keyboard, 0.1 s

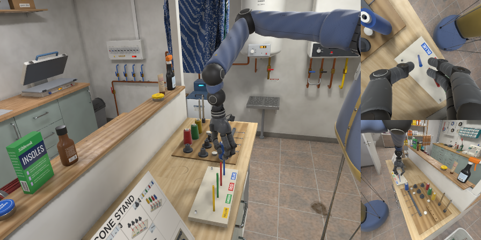R 151 593 983, 10 99 -4, 49 -8 -87, 31, tips 0 -27 177, 15 26 178, -15 26 178. Base. Camera 1600, -3 39 92, 100 7 0

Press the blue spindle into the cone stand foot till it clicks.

> d1 r6 s1 x1
